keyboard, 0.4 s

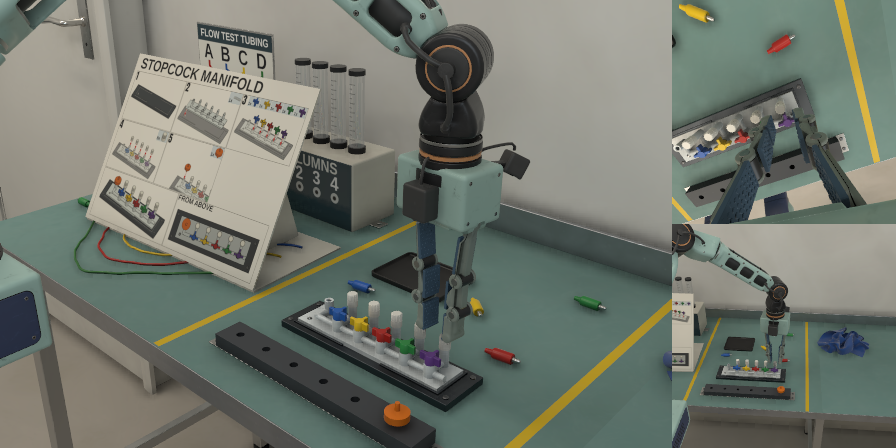R 113 432 737, -1 100 -1, 63 0 -77, 26. Base. Camera 520, 0 40 92, 100 1 0

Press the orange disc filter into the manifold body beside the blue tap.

> a14 f2 s25 q46 x1
